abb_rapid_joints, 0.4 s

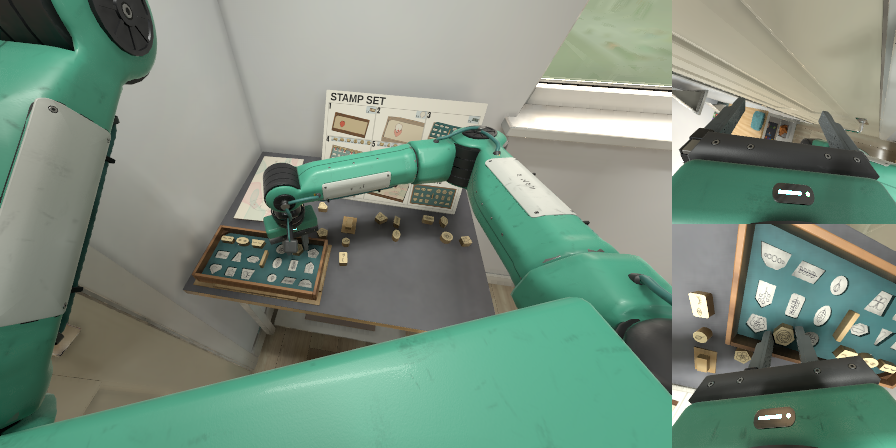R joints 80 19 -93 108 -101 87 82, 472 11 37, 0 0 -100, -14 99 0, 34. L joints 116 -16 3 83 -141 -112 -74, 238 295 767, -39 76 -52, 68 -15 -72, 110. Torso joints 556. Base. Head -12 52. Camera 129 -16 560, 60 -13 -79, -21 -98 0
T_ROB_R: MoveAbsJ [80.3,18.6,-93.2,108.2,-100.7,86.8,81.9], vmax, fine, tool0;
T_ROB_R: g_MoveTo 33.7;
T_ROB_L: MoveAbsJ [115.6,-16.2,2.8,83.0,-141.1,-111.8,-74.4], vmax, fine, tool0;
T_ROB_L: g_MoveTo 110.0;
Set_torso [555.9];
Set_base [0.0,0.0,0.0];
Set_head [-12.3,52.0];

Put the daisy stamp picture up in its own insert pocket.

T_ROB_R: MoveAbsJ [82.4,19.1,-91.2,109.2,-98.1,88.6,81.5], vmax, fine, tool0;
T_ROB_R: g_MoveTo 39.7;
